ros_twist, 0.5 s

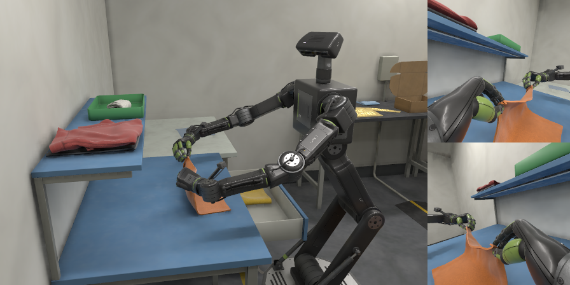R 624 -84 970, -10 84 -54, 79 40 47, 2, tips 14 39 125, 21 55 126, 3 55 125, -13 50 122, -28 51 109. L 626 165 970, -10 -84 -53, -78 40 -49, 1, tips 13 -42 123, 21 -58 125, 4 -58 125, -13 -52 121, -28 -54 109. Base. Camera 725 1529 1574, -13 -94 -31, -99 15 -1

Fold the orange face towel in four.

right_twist: {linear: {x: -0.074, y: -0.013, z: -0.019}, angular: {x: -0.17, y: -0.18, z: 0.20}}
right_gripper: {position: 0.000}
right_thumb: {thumb_x: 0.000, thumb_y: 0.000, thumb_z: 0.000}
right_index: {index_x: 0.000, index_y: 0.000, index_z: 0.000}
right_middle: {middle_x: 0.000, middle_y: 0.000, middle_z: 0.000}
right_ring: {ring_x: 0.000, ring_y: 0.000, ring_z: 0.000}
right_little: {little_x: 0.000, little_y: 0.000, little_z: 0.000}
left_twist: {linear: {x: -0.079, y: -0.004, z: -0.020}, angular: {x: 0.27, y: -0.15, z: -0.24}}
left_gripper: {position: 0.000}
left_thumb: {thumb_x: 0.000, thumb_y: 0.000, thumb_z: 0.000}
left_index: {index_x: 0.000, index_y: 0.000, index_z: 0.000}
left_middle: {middle_x: 0.000, middle_y: 0.000, middle_z: 0.000}
left_ring: {ring_x: 0.000, ring_y: 0.000, ring_z: 0.000}
left_little: {little_x: 0.000, little_y: 0.000, little_z: 0.000}
cmd_vel: {linear: {x: 0.000, y: 0.000}, angular: {z: 0.000}}
